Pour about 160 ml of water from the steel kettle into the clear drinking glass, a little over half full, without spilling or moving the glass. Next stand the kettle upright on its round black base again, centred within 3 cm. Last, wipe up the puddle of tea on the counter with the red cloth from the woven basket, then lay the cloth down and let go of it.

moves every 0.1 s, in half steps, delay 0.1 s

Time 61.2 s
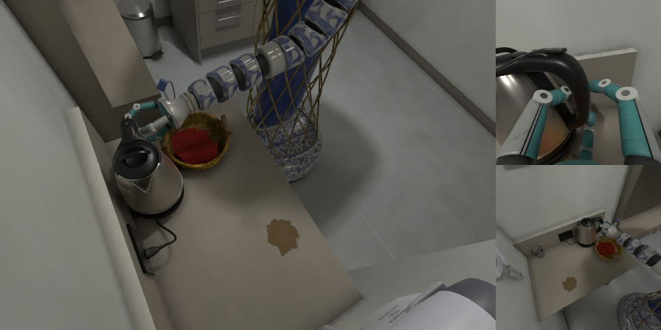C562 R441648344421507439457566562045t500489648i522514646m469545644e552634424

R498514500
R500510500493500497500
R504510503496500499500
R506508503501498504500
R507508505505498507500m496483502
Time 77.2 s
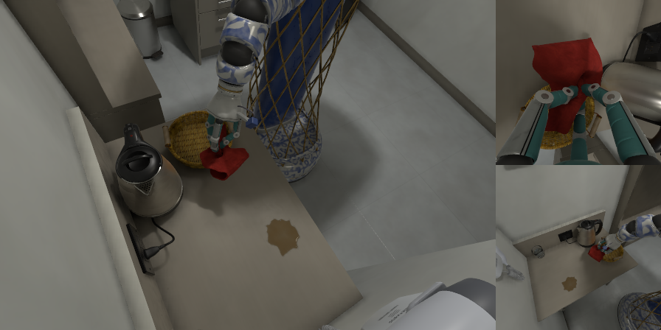C562 R497652339485588456404477486004t500492646i509507648m492508646e525609433

R594532404496486501500e521516431
R591542405498486502500
R589548405498486502500
R592550403496486499500
R589552405498486500500
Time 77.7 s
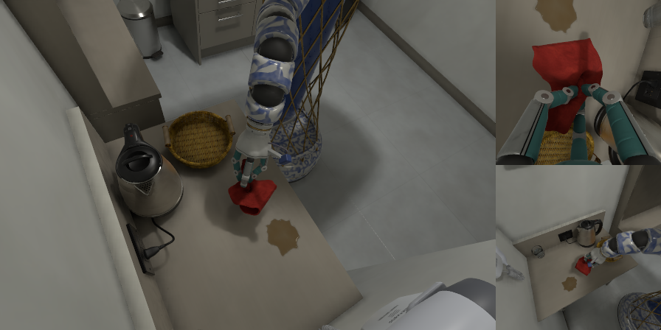C562 R516660318489588453406475476004t500492646i509507648m492508646e529613417

R578552411498488500500
R565546417496490501500
R542546431e519512441
R525544442498496500500
R510546449
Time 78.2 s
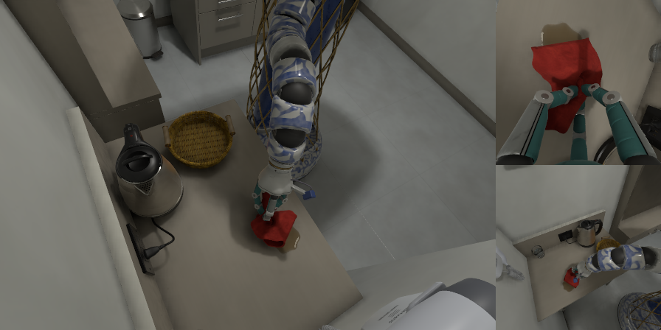C562 R530671300493587451408475470004t500492646i509507648m492508646e537617402

R501544451
R500540447
R509532441
R528522438
R550508430
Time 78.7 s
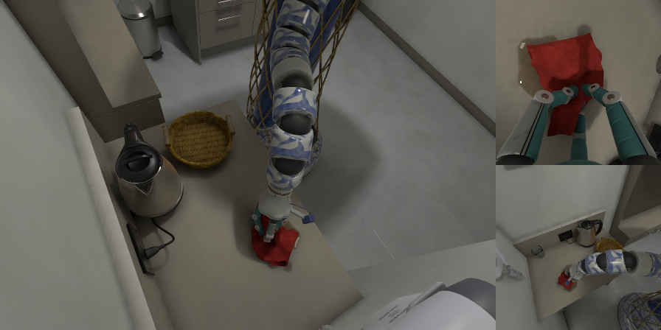C562 R532680288493587451408476469004t500492646i509507648m492508646e539618390

R570498440
R586500463500500502500
R596498498
R592496528
R574496559
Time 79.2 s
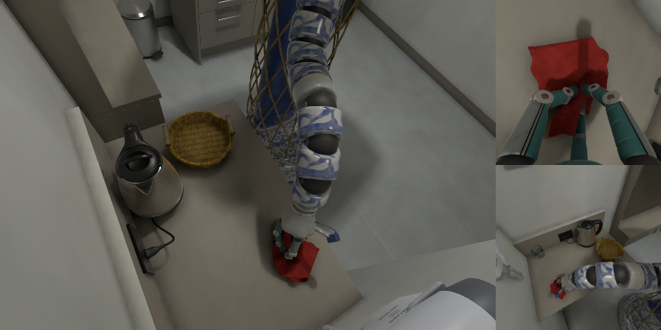C562 R548680279493587451408475469004t500492646i509507648m492508646e550618380

R549500583
R517502595e493520588
R482498594
R448502582
R424498557
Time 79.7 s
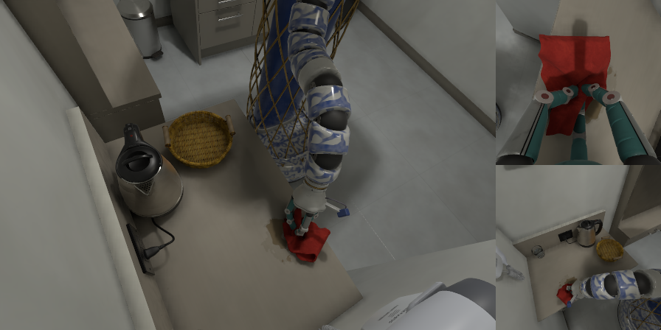C562 R553680296493587451408475469004t500492646i509507648m492508646e554622395

R410500522
R408502489
R428500450
R453500426
R494494413
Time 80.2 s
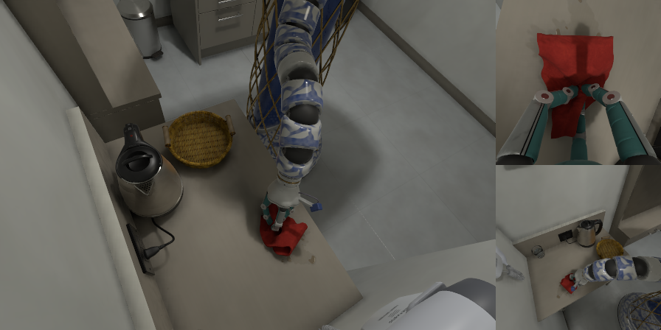C562 R537681296493587451408475469004t500492646i509507648m492508646e543621398

R530496418
R565498447
R585496480
R579498525e541508522
R556498557
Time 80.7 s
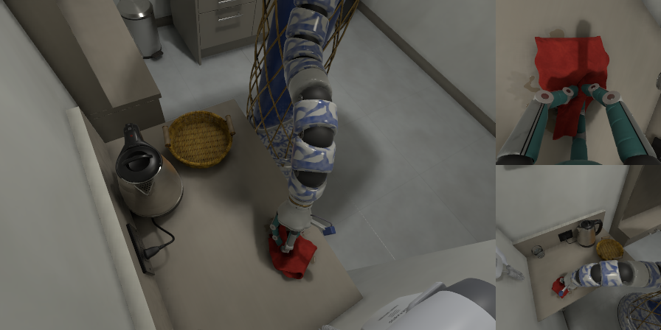C562 R545680283493587451408475469004t500492646i509507648m492508646e548619384

R513498570
R476498565
R451502535
R443498501
R454490483
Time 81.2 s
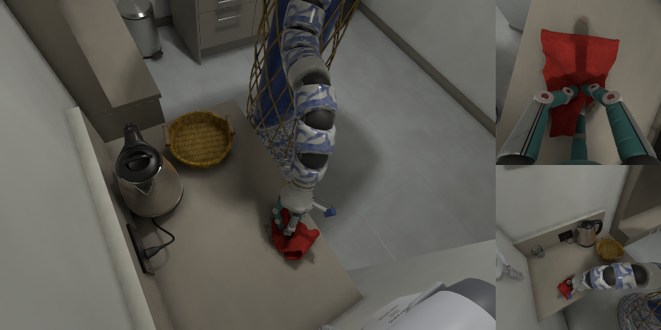C562 R545681294493587451408475469004t500492646i509507648m492508646e548621395

R466482487
R468468510
R459454535
R446450557
R436454567
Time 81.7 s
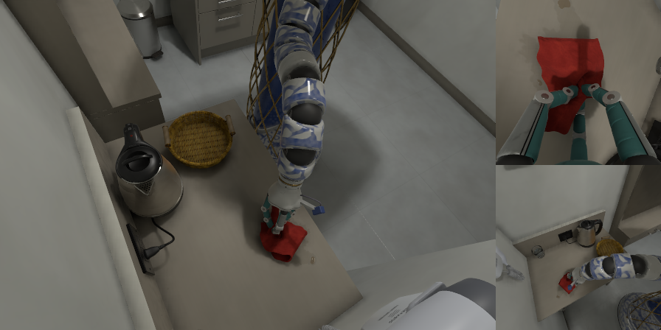C562 R536675295493587451408475469004t500492646i509507648m492508646e542619395

R431476574e444490571
R430496578
R435516573
R445528563
R462532542
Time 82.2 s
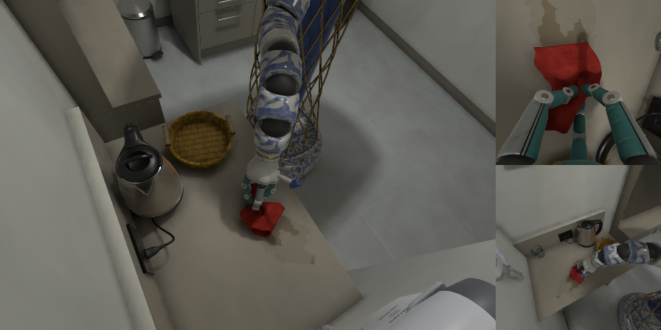C562 R522673310493587451408475469004t500492646i509507648m492508646e532617410

R479534525
R492524511
hold
hold
hold
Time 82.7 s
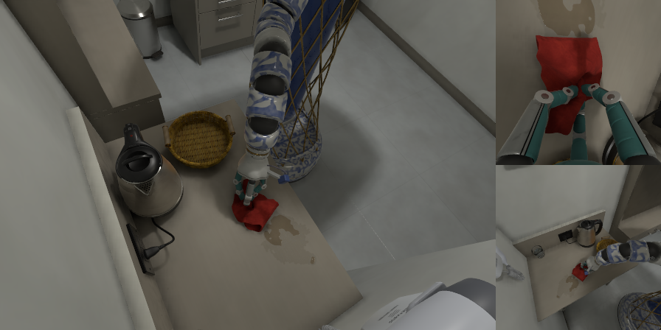C562 R518678314493587451408475469004t500492646i509507648m492508646e529619415

R509494498
R520488492
R538478483
R554472474
R569478468
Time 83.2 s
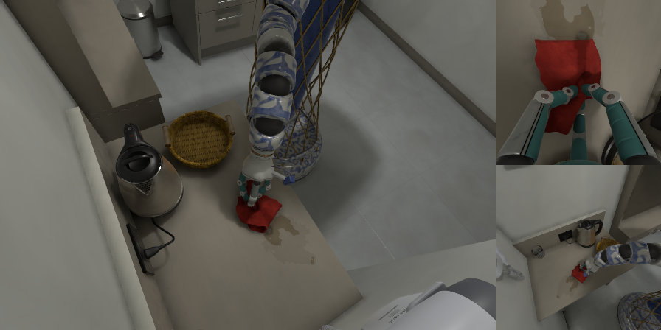C562 R521676312493587451408475469004t500492646i509507648m492508646e531618414

R578490466
R577508470
R568522476
R548528481
R529528485
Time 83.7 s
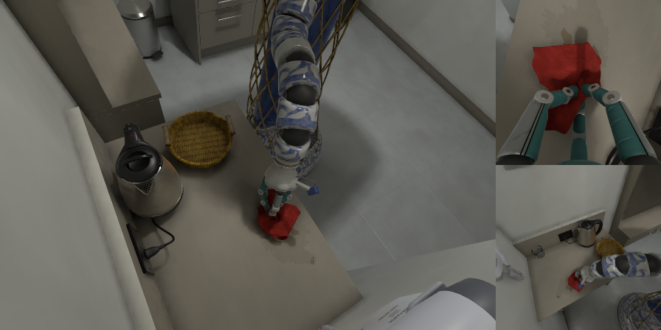C562 R536677306493587451408475469004t500492646i509507648m492508646e541620407

R512522488
R504518491
R501512494
hold
hold
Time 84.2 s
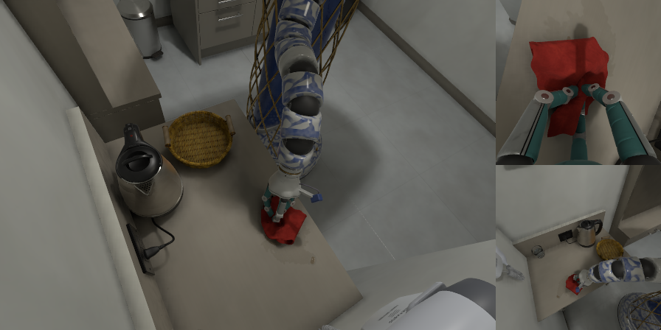C562 R538681303493587451408475469004t500492646i509507648m492508646e543622405

hold
R491502494e485496491
R481502484
R466502465
R457502447
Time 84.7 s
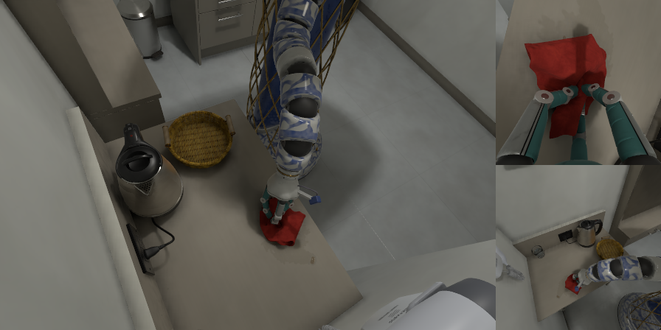C562 R537681301493587451408475469004t500492646i509507648m492507646e542621403

R464502430
R479500417
R499502410
R517500412
R535500413
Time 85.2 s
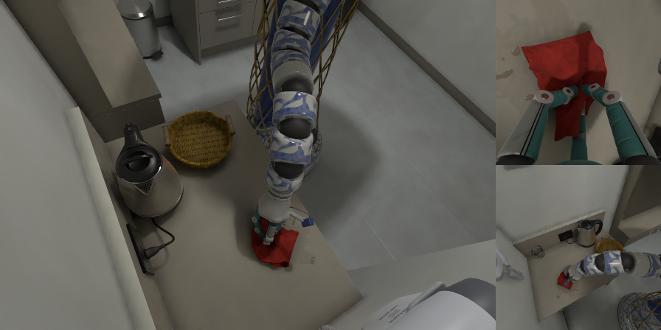C562 R531681286493587451408475469004t500492646i509507648m492508646e539618389

R550502420
R564500431
R574502441
R585502461
R592500479
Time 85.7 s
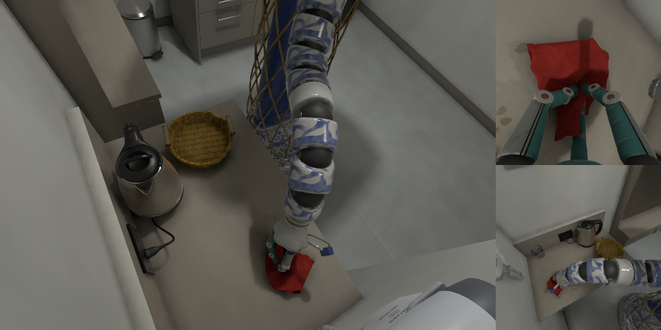C562 R542681270493587451408475469004t500493646i509507648m492508646e548615372

R591500503
R587500525
R576500551
R560502570
R539502585
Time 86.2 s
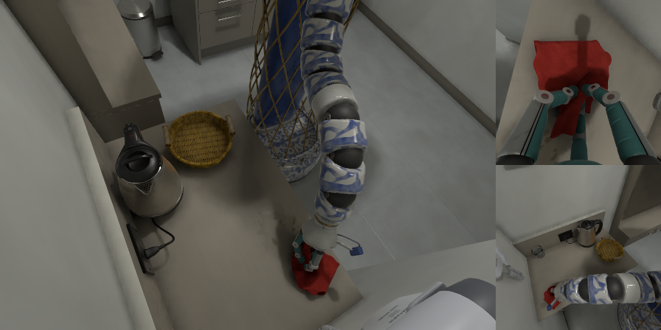C562 R560681273493587451408475469004t500492646i509507648m492508646e559617373

R519500591e492522586
R499500593
R480502596
R465500589
R451504584
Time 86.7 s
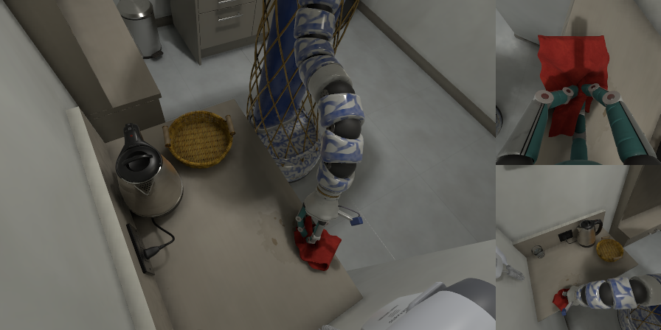C562 R561681291493587451408475469004t500492646i509507648m492508646e559621390

R438500572
R428502558
R417502539
R413500518
R414500490
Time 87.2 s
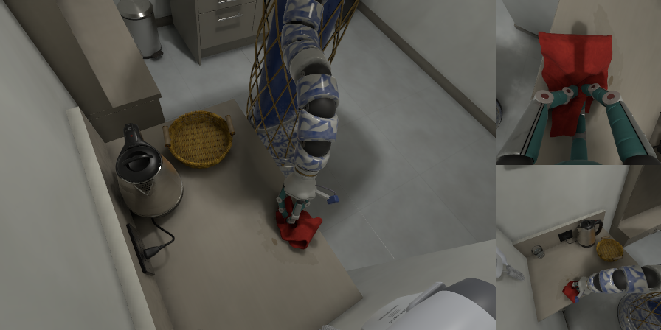C562 R547681303493587451408475469004t500492646i509507648m492508646e549622404

R421502465
R438502441e458484441
R457502427
R481500417
R501500411
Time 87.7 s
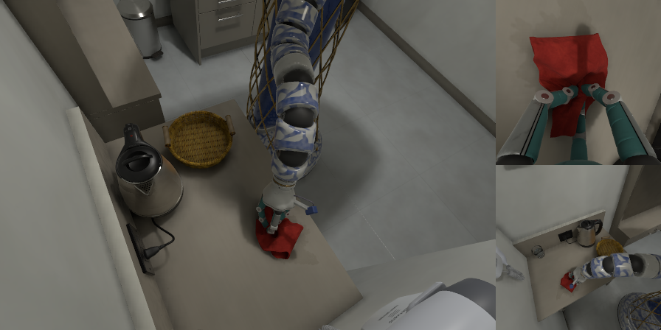C562 R534681293493587451408475469004t500492646i509507648m492508646e540620396

R525500413
R542500416
R560502428
R574500445
R584500465
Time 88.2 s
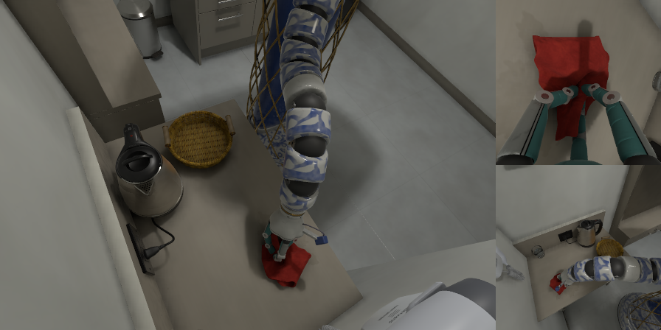C562 R540681276493587451408475469004t500493646i509507648m492508646e545617379

R587502490
R583502524
R570500552
R545500576
R522500588
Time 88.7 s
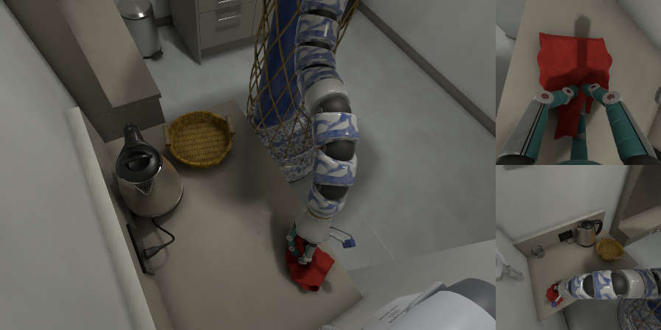C562 R556681277492587451408475469004t500493646i509507648m492508646e556618377

R493502590
R469502588
R446500571e449506568
R431502552
R423500518
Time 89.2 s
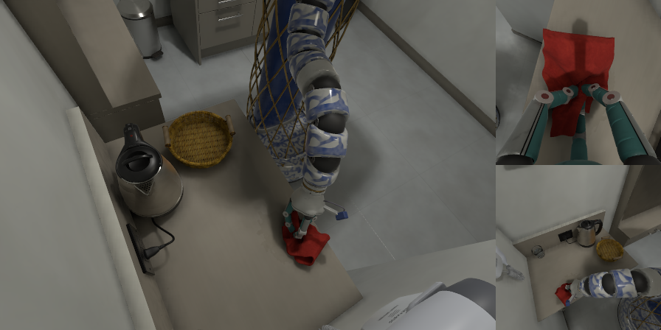C562 R552681293493587451408475469004t500492646i509507648m492508646e553621394

R428500482
R450500450
R478500431
R515502430
R544500441
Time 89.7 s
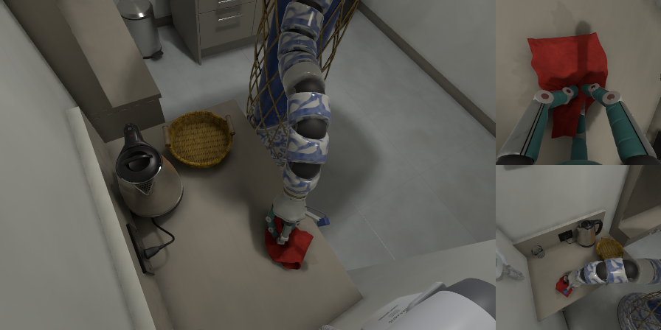C562 R541681287493587451408475469004t500493646i509507648m492508646e545619389

R559500470
R558500505
R535500539
R506502554
R482500543
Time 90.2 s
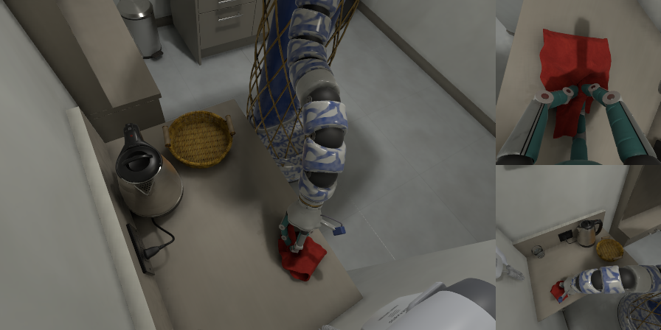C562 R550681284493587451408475469004t500493646i509507648m492508646e551619384

R474500521
R480500508
hold
hold
hold
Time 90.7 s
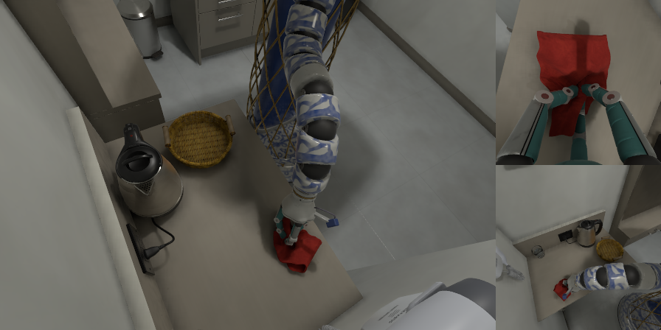C562 R546681288493587451408475469004t500492646i509507648m492507646e549620389

hold
R492494509
R485484515
R470468529
R456454540e454486536
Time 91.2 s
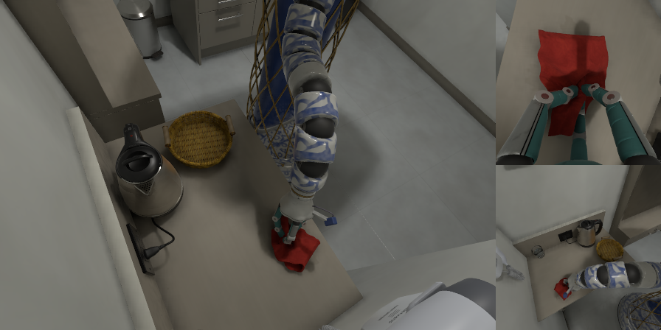C562 R545680289493587451408475469004t500492646i509507648m492507646e548620390

R441450552
R430452558
R423468563
R418488568
R416502570
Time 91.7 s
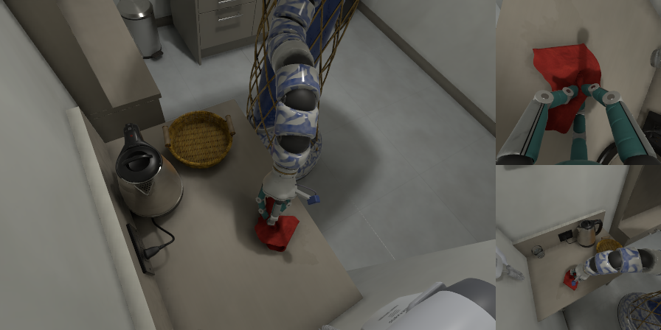C562 R531671300493587451408475469004t500492646i509507648m492507646e537617400

R418512570
R429522562
R444528548
R464532530e476504528
R483530513
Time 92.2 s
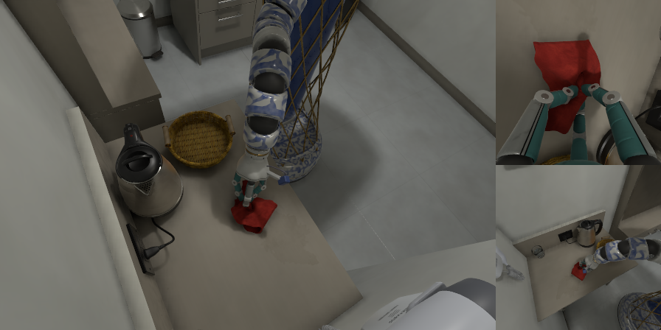C562 R516675312493587451408475469004t500492646i509507648m492507646e528617413

R495520505
hold
hold
hold
Rt500522485i468480473m527481477
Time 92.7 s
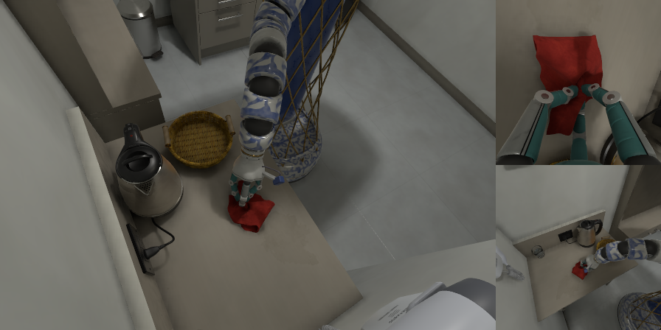C562 R514679313493587451408475469004t500492646i509507648m492508646e527618414

Rt500510492i480487484m516488487
Rt500485500i507502496m491502498
Rt500468501i526514499m473513501
Rt500469501i530517499m469517501
Rt500474501i526516501
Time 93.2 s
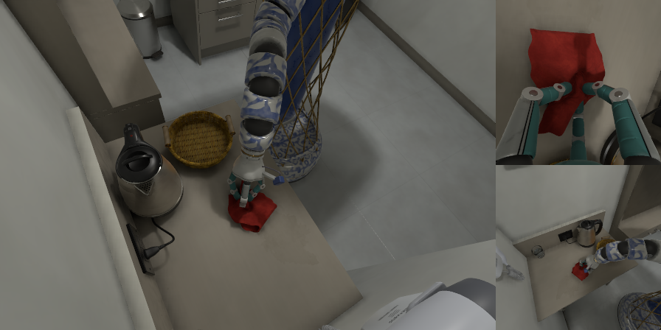C562 R514679313493587451408475469034t500472647i520511646m479512646e527618414

Rt500490500i512507500m489506500
Ri503502500
Rt500498500
Rm501500500
R502496502i499500500
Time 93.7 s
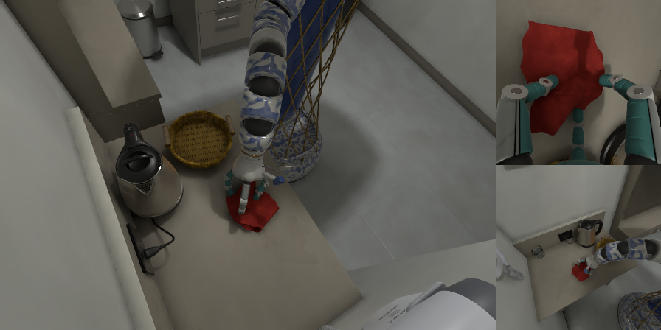C562 R514679313493587451408475469071t500457646i538522646m462522647e527618414

hold
R500494502
R500492500
R502490500t500500501
R502488500t500501500
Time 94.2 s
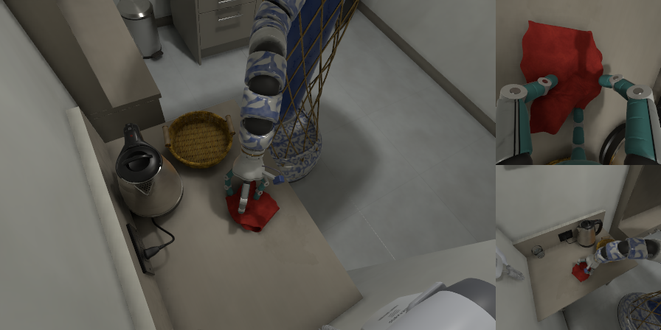C562 R514678313493587451408475469071t500456646i538522647m463522647e527618414

R502486502
R501484504
R502480509
R504474513
R503470517
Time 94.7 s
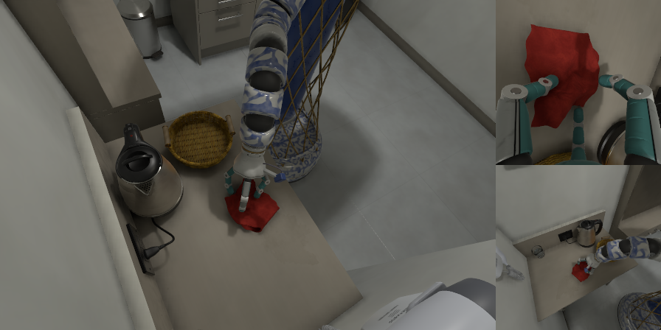C562 R515675314493587451408475469071t500457646i538522647m463522647e526617415

R503468517
R503466517
R503460519
R504452521
R505436527
